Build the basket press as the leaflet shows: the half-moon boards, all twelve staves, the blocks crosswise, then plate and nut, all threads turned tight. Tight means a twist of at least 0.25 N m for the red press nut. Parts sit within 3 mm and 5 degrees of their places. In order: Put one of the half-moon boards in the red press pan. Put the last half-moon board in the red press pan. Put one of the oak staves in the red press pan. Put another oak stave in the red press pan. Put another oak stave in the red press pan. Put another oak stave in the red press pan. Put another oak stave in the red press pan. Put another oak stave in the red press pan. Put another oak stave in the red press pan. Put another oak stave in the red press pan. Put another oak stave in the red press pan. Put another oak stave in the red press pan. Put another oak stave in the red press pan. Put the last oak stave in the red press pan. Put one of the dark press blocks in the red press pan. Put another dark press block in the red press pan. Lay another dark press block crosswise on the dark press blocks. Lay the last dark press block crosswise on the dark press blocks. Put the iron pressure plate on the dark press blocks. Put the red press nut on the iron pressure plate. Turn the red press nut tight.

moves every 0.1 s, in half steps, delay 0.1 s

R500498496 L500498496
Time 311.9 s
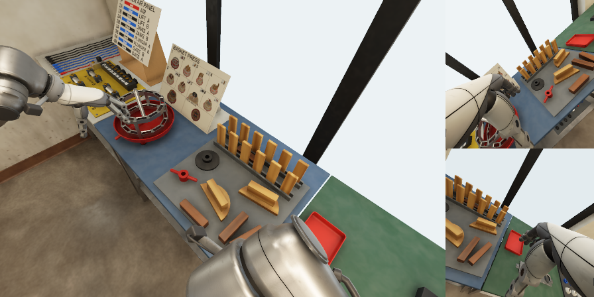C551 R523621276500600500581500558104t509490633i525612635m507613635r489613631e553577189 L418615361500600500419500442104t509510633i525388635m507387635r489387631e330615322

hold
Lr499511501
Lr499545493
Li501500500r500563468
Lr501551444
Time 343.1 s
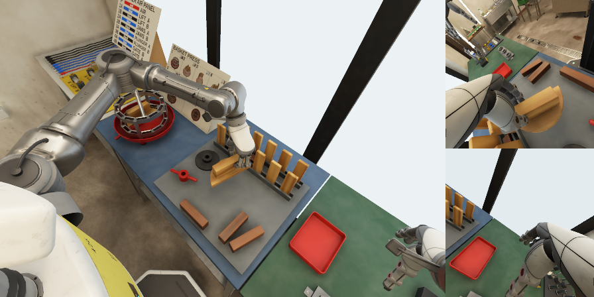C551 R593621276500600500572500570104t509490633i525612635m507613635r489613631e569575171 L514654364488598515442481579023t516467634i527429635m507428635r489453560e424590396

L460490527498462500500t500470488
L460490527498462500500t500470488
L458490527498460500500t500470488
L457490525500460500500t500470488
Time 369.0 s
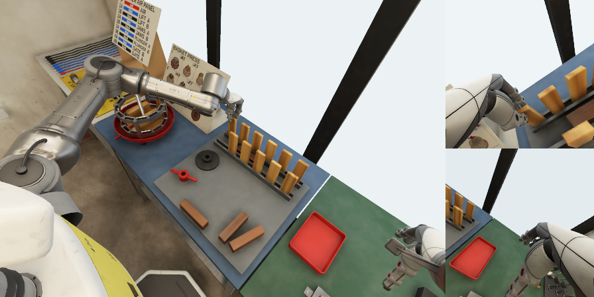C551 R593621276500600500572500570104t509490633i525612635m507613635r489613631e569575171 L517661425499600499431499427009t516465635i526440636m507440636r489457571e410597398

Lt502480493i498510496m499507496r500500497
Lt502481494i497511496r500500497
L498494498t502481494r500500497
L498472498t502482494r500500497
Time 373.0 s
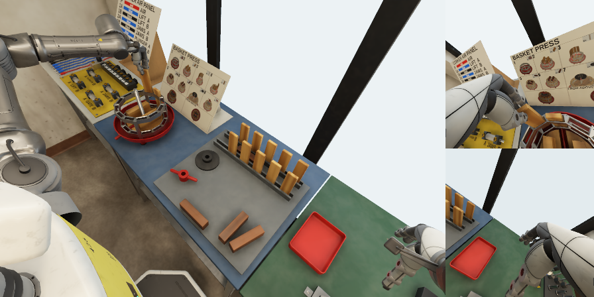C551 R593621276500600500572500570104t509490633i525612635m507613635r489613631e569575171 L415636470501600497479497402007t516463634i525440636m507439635r489454560e352573378

L500570496t498482494
L498550498t498482494
L498540496t498482494
L500532496t498482494
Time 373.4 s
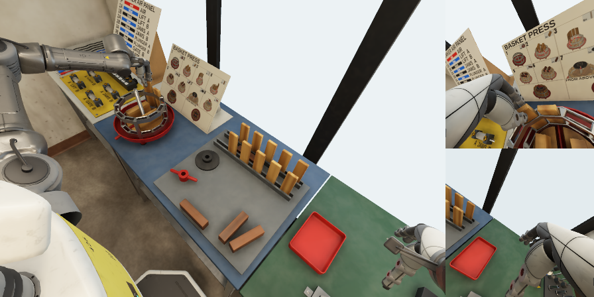C551 R593621276500600500572500570104t509490633i525612635m507613635r489613631e569575171 L415650471501600497478497402007t516463634i525440636m507439635r489454560e354577380

L500520498t498482494
Lt498482494
Lt498482494i498511496
Lt498482494
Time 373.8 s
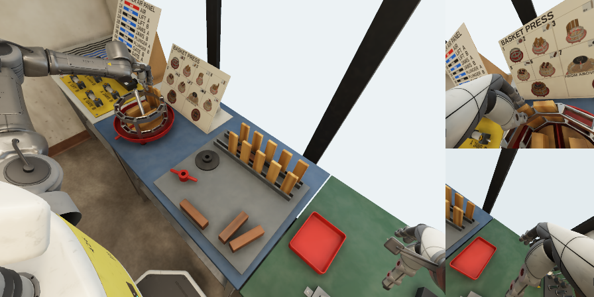C551 R593621276500600500572500570104t509490633i525612635m507613635r489613631e569575171 L415655470502600497478498402007t516463634i525440636m507439635r489454560e354578380

Lt498482494
Lt498482494
Lt499491497i499506498m500503499
L498496498t500499500i499500500m500501500
L498494498t500501500i500499500m500499500
L500492498
L500480496t500500499i500499500m500499500
L500458496t500501500i500499500m500499500
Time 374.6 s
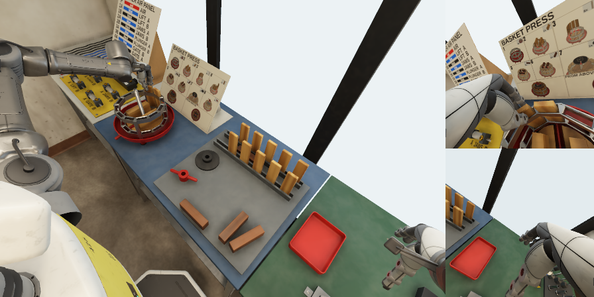C551 R593621276500600500572500570104t509490633i525612635m507613635r489613631e569575171 L415655471501600497479498402011t516465635i526439637m507438635r489454560e354578380

L513442487500502500500t499504500i500495500m500495500r500500501
L534438472500506500500t499507500i500489500m500492500r500502505
L559454456500510500500t499509500i500487499m500489500r500503507
L581482443500512500500t499508500m500491500r500503507
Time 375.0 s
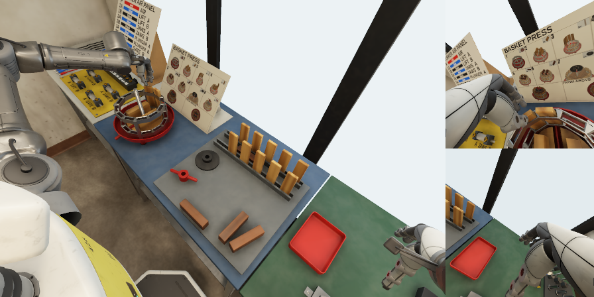C551 R593621276500600500572500570104t509490633i525612635m507613635r489613631e569575171 L417646469502600497477498403017t516468634i526435637m507435635r489454561e353575379

L592504434500514500500t499504500r500501506
L594512432500516500500t500501500
L594510432500516500500t500499500e533508522
L594510434500514500500r500500501e538508524
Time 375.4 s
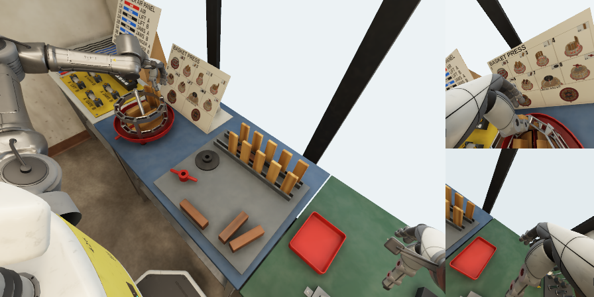C551 R593621276500600500572500570104t509490633i525612635m507613635r489613631e569575171 L437644456501600498467498406036t514476634i526424636m507424635r489457570e356576381

L594508432500514500500
L594510432500514500500
L592510432500516500500
L592510432500516500500
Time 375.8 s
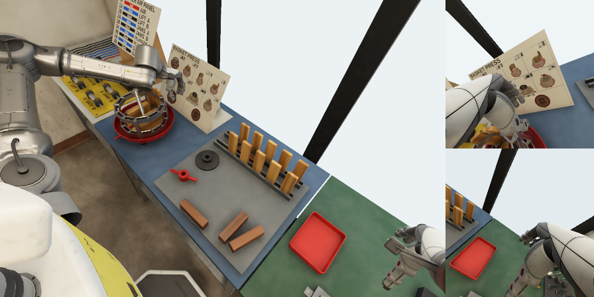C551 R593621276500600500572500570104t509490633i525612635m507613635r489613631e569576171 L454646443500600498459498409035t514475634i526424636m507424635r489457571e363578386

L594510434502514500500
L594510434502514500500e570520530
L592510432500516500500e570514526
L592510432500516500500
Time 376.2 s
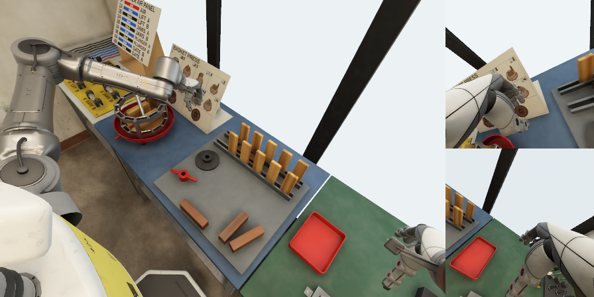C551 R593621276500600500572500570104t509490633i525612635m507613635r489613631e569575171 L477649428500600499448499414035t514475634i526424636m507424635r489457571e375583392

L592510432500514500500
L592510432500514500500
L592510432500514498500e587522515
L594510434502516498500e589520510
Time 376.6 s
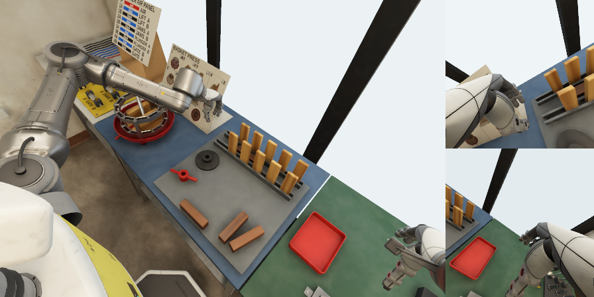C551 R593621276500600500572500569104t509490633i525612635m507613635r489613631e569575171 L496651414499600500439499421035t514475634i526424636m507424635r489457571e392587396

L582508441502514500500e586516505
L565506452500510500500
L542502467500506498500
L517500485
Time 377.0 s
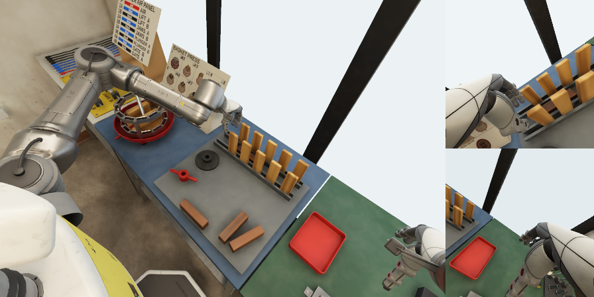C551 R593621276500600500572500570104t509490633i525612635m507613635r489613631e569576171 L514653402499600500432499427035t514475634i526424636m507424635r489457571e409590397

hold
hold
hold
hold
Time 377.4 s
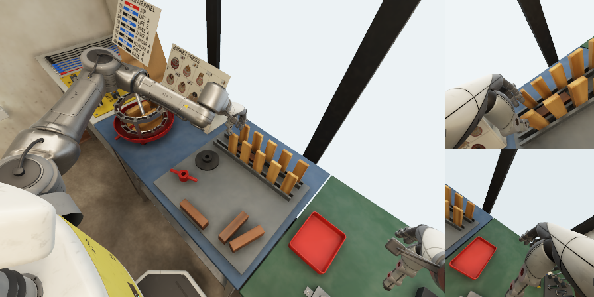C551 R593621276500600500572500570104t509490633i525612635m507613635r489613631e569576171 L517653400500600500431500428035t514475634i526424636m507424635r489457571e411591397

L496514498500502500500t500498500i500502500m500502500
L494532496t501494500i500506500m500505500
L494538498m500505500
L496532500t501495500i500506500m500505500
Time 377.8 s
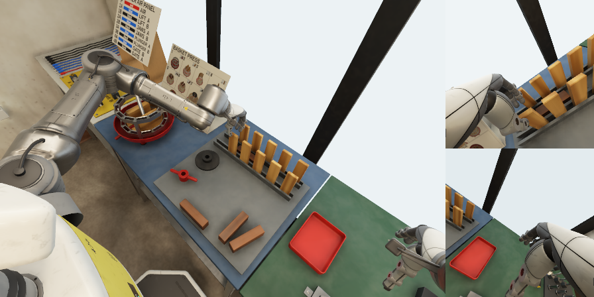C551 R593621276500600500572500570104t509490633i525612635m507613635r489613631e569576171 L517657400499600500430500428030t515472634i526426636m507426635r489457571e411593398

L498518498t501496500i500506500m500505500
L498506498t501496500i500506500m500505500
Lt501496500i500506500m500505500
Lt501496500i500506500m500505500
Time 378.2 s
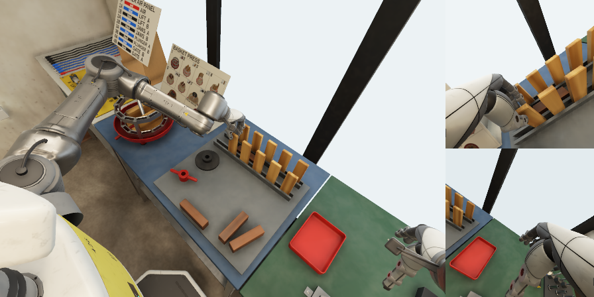C551 R593621276500600500572500570104t509490633i525612635m507613635r489613631e569576171 L516661400499600500430500428017t516466634i526434636m507433635r489457571e411596398

Lt501496500i500506500m500505500
Lt500498500m500505500
Li499503499m500501499
Lt501491497i499505498m500503498r500500499
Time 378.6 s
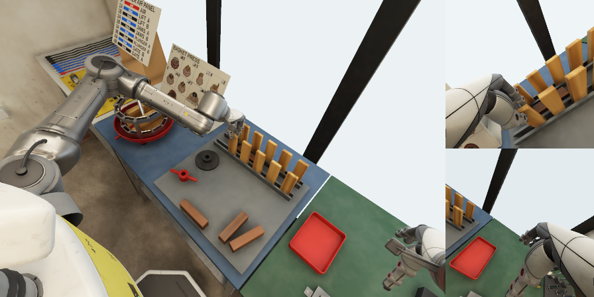C551 R593621276500600500572500570104t509490633i525612635m507613635r489613631e569576171 L516661400500600500430500428010t516464635i526439636m507438636r489457571e411596398

Lt502484495i498507497m499505497r500500497
Lt502481493i498509496m499507496
L496494498t502482494r500500497
L496472498t502482494i498510496m500508497r500500497
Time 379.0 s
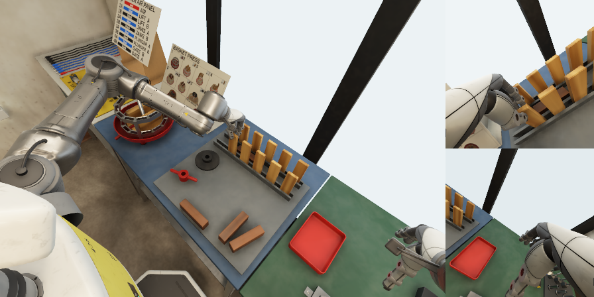C551 R593621276500600500572500570104t509490633i525612635m507613635r489613631e569576171 L516661400500600500431500428007t516463634i526440636m506439635r489457568e411596398

L496444500t501483494r500500497
L488420507500498500500t501483494r500499497e488450499
L473410516500494500500t501482494r500499497e474444498
L446424529498486500500t501483494r500499497e458450495
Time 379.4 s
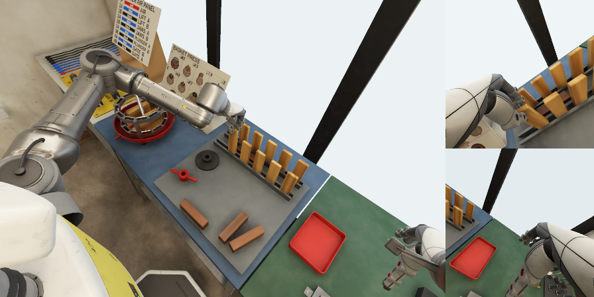C551 R593621276500600500572500570104t509490633i525612635m507613635r489613631e569575171 L516652400500600500431500428007t516462634i526440636m507439635r489457565e409590397

L423448543498480500500t501483494
L409462554500476500500t501483494r500499498
L407468556500474500500t501483494
L407470556500474500500t501483494r500498499
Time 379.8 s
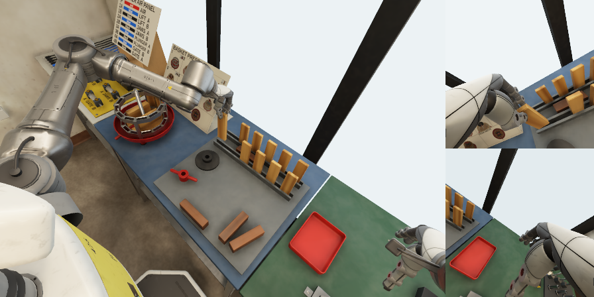C551 R593621276500600500572500570104t509490633i525612635m507613635r489613631e569576171 L502639408500600500441500419007t516462634i526440636m507439635r489455562e396582396

L407470556500476500500t501483494
L407470556500476502500t501483494e437474480
L407470554500476502500t501483494
L407468554500476500500t501483494
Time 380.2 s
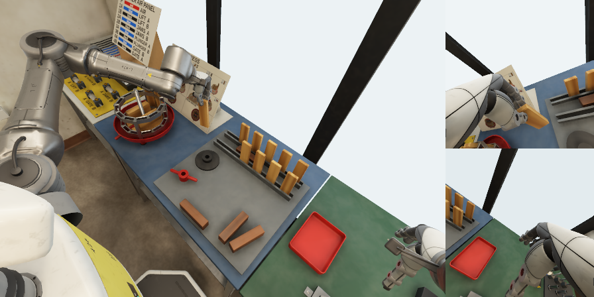C551 R593621276500600500572500570104t509490633i525612635m507613635r489613631e569575171 L485634419501600500454500411007t516462634i526440636m507439635r489453560e380577392

L407470554500476500500t501483494i498510497
L407470554500474502500t501483494
L409470554500474502500t501483494
L409468554500476500500t501483494
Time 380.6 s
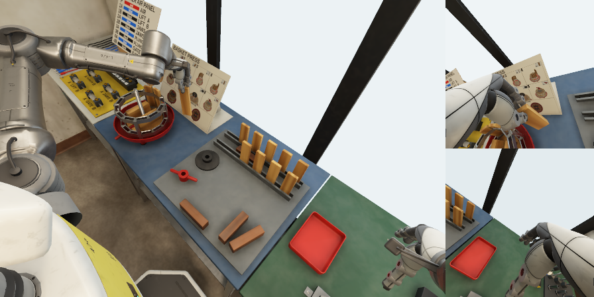C551 R593621276500600500572500570104t509490633i525612635m507613635r489613631e569575171 L463627432500600500473500404007t516462634i526440636m507439635r489453560e368574387

L409468554500476500500t501483494
L407470554500476502500t501483494
L407472554500474502500t501483494
L407472554502474500500t501483494
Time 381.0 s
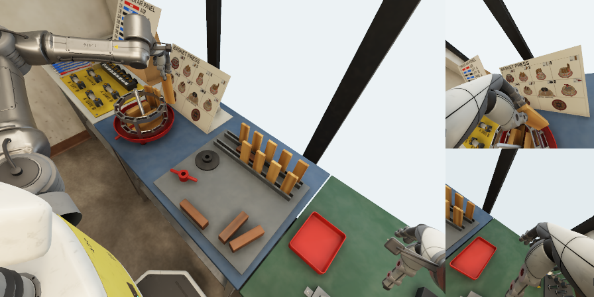C551 R593621276500600500572500570104t509490633i525612635m507613635r489613631e569575171 L444621444500600499491499400007t516463634i526440636m507439635r489453560e359571381

L407476554502476500500t501483494
L407484554500476502500t501483494
L407490554500474502500t501483494
L407498554500474500500t501483494
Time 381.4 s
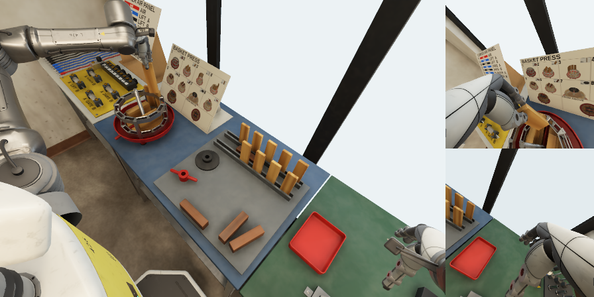C551 R593621276500600500572500570104t509490633i525612635m507613635r489613631e569575171 L424617456501600499509499400007t516463634i526440636m507439635r489453561e353570377

L409504552502476500500t501483494
L423506543502480502500t501483494
L442504532502484502500t501483494
L469500516t501483494
